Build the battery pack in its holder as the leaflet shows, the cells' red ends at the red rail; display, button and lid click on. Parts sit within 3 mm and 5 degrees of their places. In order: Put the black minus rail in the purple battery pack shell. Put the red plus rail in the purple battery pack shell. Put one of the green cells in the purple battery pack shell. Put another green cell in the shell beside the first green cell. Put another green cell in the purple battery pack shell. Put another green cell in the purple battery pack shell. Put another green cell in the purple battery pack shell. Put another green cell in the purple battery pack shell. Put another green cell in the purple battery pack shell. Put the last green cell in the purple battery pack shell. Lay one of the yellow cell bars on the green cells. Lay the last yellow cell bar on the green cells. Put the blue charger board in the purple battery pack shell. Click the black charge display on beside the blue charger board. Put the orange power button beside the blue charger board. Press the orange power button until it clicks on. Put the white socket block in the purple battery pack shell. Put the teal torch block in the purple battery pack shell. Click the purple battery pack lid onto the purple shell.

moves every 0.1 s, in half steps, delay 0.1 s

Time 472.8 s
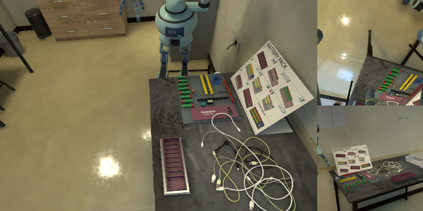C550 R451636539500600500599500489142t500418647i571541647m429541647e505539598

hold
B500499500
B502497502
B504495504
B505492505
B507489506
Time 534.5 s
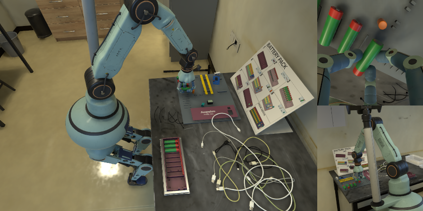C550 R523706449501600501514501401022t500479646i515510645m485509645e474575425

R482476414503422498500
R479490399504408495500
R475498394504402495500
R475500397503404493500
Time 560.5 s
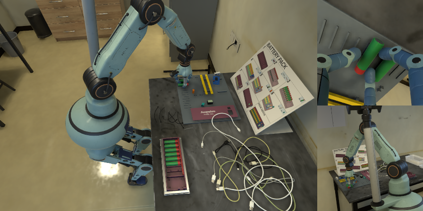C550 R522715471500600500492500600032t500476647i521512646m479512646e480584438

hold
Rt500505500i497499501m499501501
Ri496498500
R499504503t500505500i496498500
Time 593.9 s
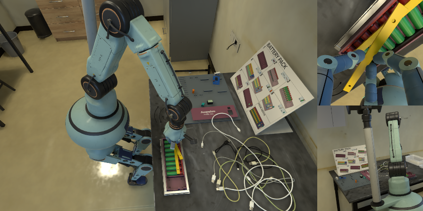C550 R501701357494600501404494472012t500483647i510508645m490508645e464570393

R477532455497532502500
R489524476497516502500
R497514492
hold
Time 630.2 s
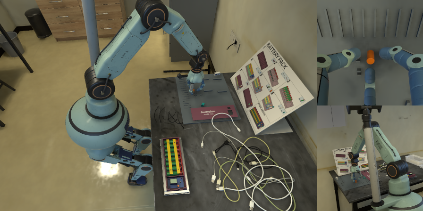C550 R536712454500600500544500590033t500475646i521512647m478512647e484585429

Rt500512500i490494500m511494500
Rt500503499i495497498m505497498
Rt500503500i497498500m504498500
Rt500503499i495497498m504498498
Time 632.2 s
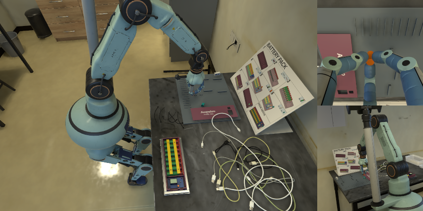C550 R531696430500600501544499590008t500488646i510506646m489506646e471572417

R473502369
R474502371
R473500369
R474500371497498499500
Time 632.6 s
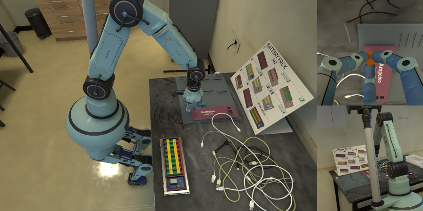C550 R525696402500600501544499590008t500488646i510506646m489506646e467569408

R473500369
R473502369
R473502369
R472502367
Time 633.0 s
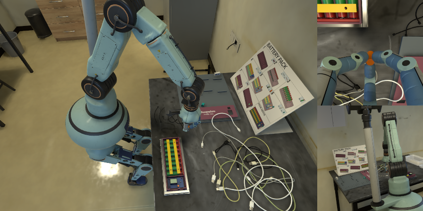C550 R520696374501600501543499590008t500488646i510506646m489506646e466570399

R474500371
R474500371
R476504372
R476512377
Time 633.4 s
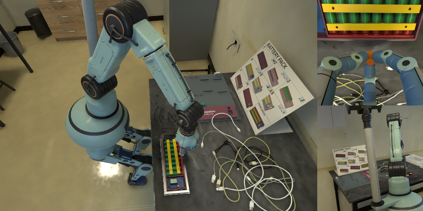C550 R514696346501600501543499590008t500488646i510506646m489506646e467573388

R480526393
R485536419
R491534451
R495526474
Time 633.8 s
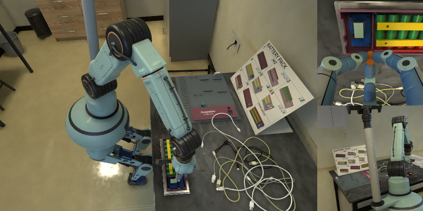C550 R510700324500600501543499590008t500488646i510506646m489506646e470579374

R499512491
hold
hold
hold
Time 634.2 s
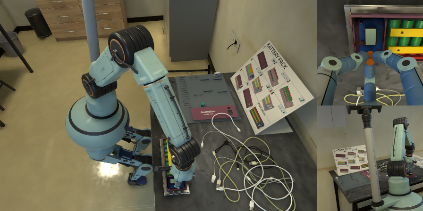C550 R509704320500600500543500590008t500488646i510506646m489506646e471582371

R500504500
R498508501497500499500
R498510501496500498500
R501510502496500498500
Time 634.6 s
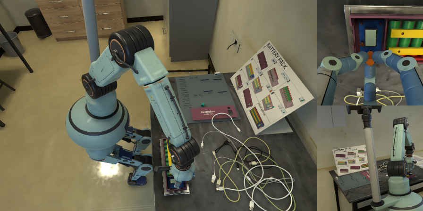C550 R509705320501600499543501590008t500488646i510506646m489506646e471582371

R500510500
R500510500
R500510500
R500510500
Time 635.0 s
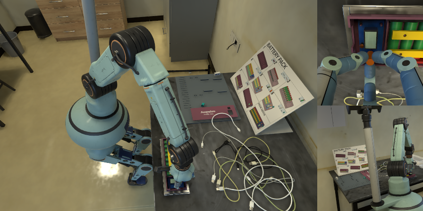C550 R509707320502600497543502590008t500488646i510506646m489506646e472582371

R500508500t500507496i493495496m507496496
R500506500
R500504500
hold
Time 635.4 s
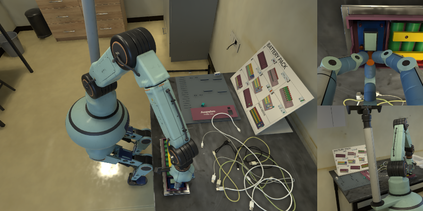C550 R509708320502600497543502590008t500489646i510506646m489506646e472583371

hold
Rt500504498i496497498m504498498
Rt500501500i499500500m501500500
R500500500t500498500i502501500m498501500
Rt500496500i503502500m496502500
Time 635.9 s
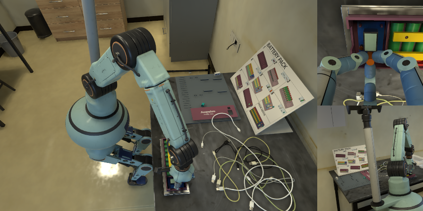C550 R509708320502600497543502590009t500488646i511506647m489506646e472583371

Rt500491500i508505500m491505500
Rt500488500i512507499m487508500
Ri509505500m486508501
Rm486508502
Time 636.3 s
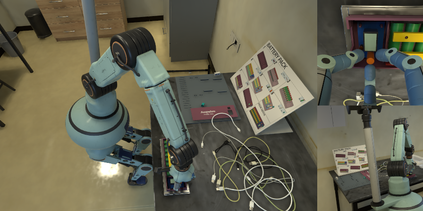C550 R509708320502600497543502590028t500477646i520511646m483510644e472583371

Ri501501500m488507503
Rm492504502
R500498500m502499501
R500494500t500499501m505497500
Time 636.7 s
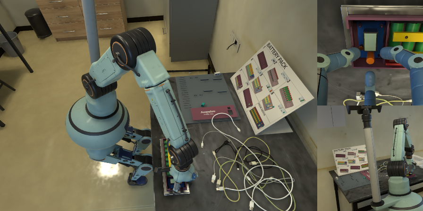C550 R509708320502600497543502590040t500475646i523513646m472516646e472583371

R500490500m505497500
R502486499501500502500
R504484495505500504500m502499500
R508486487510498508500
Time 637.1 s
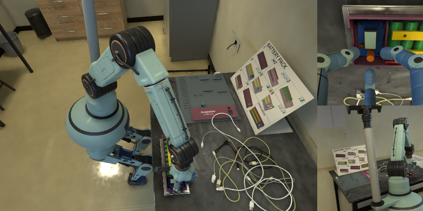C550 R509706320501600498543502590037t500474647i522513646m477513647e472582371

R514492481518496512500
R518498476522494515500
R516502477522494515500
R512504485517496511500
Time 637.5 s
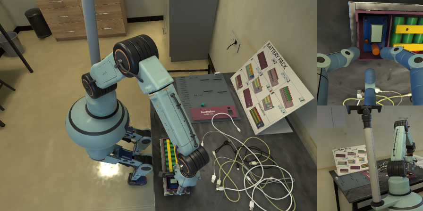C550 R511704317493599509541495591036t500474647i523513646m478513647e475588366

R506508491509500506500
R502510496
R500512500500500500500
R500512500
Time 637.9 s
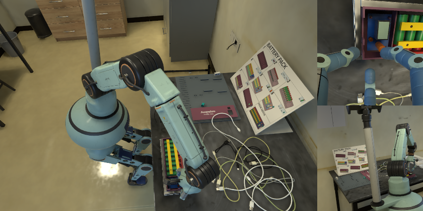C550 R513706315487598517540490591036t500474647i522513646m478513647e478595361

R500512500
R500514500
R500518500i500500501
R500522500
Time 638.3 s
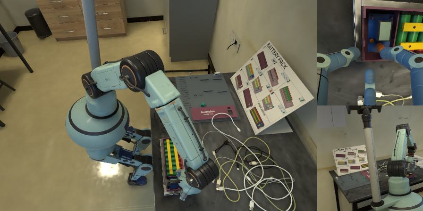C550 R513708315487598517540490591036t500474647i522513645m478513647e478596360

R500524500
R500524500i500500503
R500520500i500500504
R500512500i500500505
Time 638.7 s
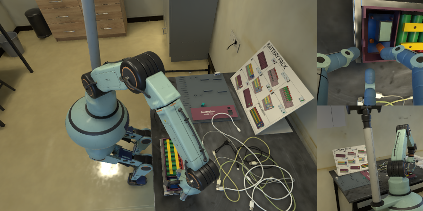C550 R513708315487598517540489591036t500474647i523513644m478513647e479597360

R500504500
R500498500i500500504
R500492500
R498486501
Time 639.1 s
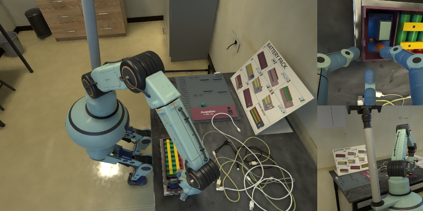C550 R513707315487598517540489591036t500474647i522513648m478513647e478596360

R498486501i500500499
R500492500i500500498
Ri500500498
hold
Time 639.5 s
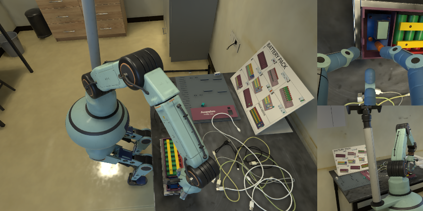C550 R513705315487598516540490591036t500474647i522513648m478513647e477594361

hold
R504488514500498500500t500503499i497498499m502499499
R511474531t500506498i492496497m506496498
R521462558499494498500t500502499i498499499m502499499
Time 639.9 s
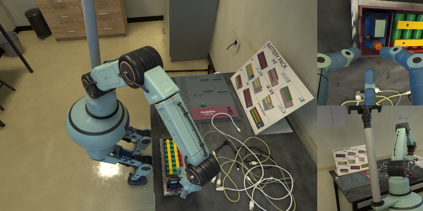C550 R514703317487598516539490592033t500475646i521512646m479512646e477593362

R532458584499490496500t500504499i495498498m505497498
R540470608499490496500t500500501i500500501m500500501
R544488622499490496500t500503499i496498499m504498499
R547498625499488496500t500498501i503501502m497502502
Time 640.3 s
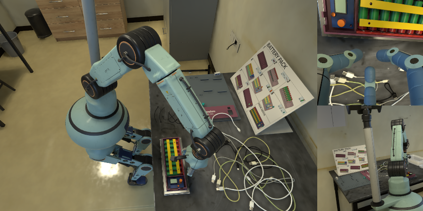C550 R521696336489598514533490594025t500478646i517510645m482510645e477585374

R547500625498486497500m498502501
R546500628498486497500t500498501
R546500628499488496500
R546500628499488496500i501501500
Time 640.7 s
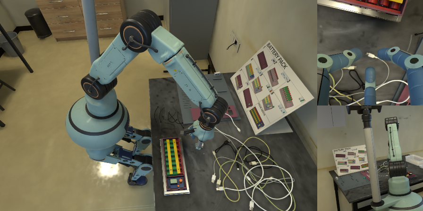C550 R531696364490599511523491597029t500477646i519511647m481511646e478580388

R547500625499488496500
R546500628499488496500
R548500627499488496500
R549500628499488496500
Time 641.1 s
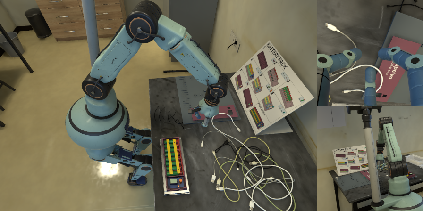C550 R541696392492599509514493599029t500477646i520511647m481512646e480579400

R548500627499488496500
R547500625499488496500
R545500626499488496500
R548500627499488496500
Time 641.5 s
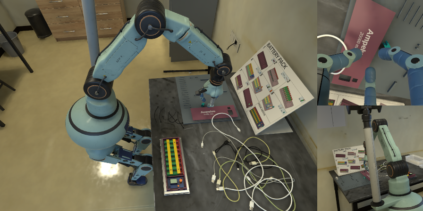C550 R552696422495600506503494600030t500477646i520511647m481512646e485583414

R549502628499486496500
R548502627498486497500
R547502625498488497500
R547502629499488496500
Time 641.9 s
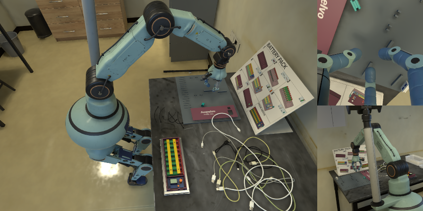C550 R561696447496600504494496600030t500477646i520511647m481512646e490589423

R546504628499488496500
R547516629497488495500
R547530625497488495500
R543546613499488496500
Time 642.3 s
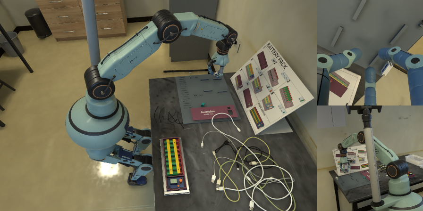C550 R571698474498600501485499599030t500477646i520511647m481512646e497604437

R537556596501490497500
R524546566501494497500
R514532539501496497500
R508514516
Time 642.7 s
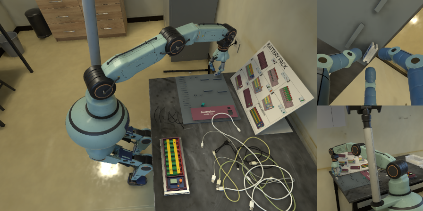C550 R577707493499600500479500598030t500477646i520511647m481512646e503629450

hold
hold
hold
hold
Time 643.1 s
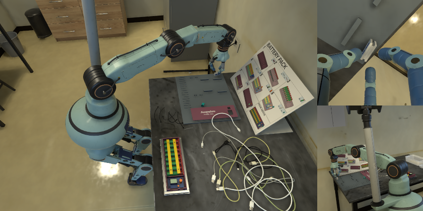C550 R578709494500600500479500598030t500477646i520511647m481512646e503633452

R500514500
R498526501500498500500
R500526500
R500516500
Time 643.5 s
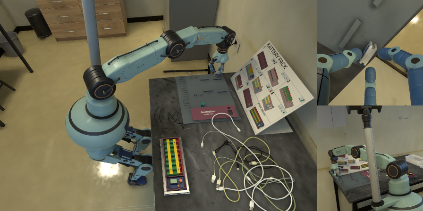C550 R578712494500600500478500597030t500477646i520511647m481512646e503634452

R500508500
hold
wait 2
Rt500505500i495497500m503498500
R500502500
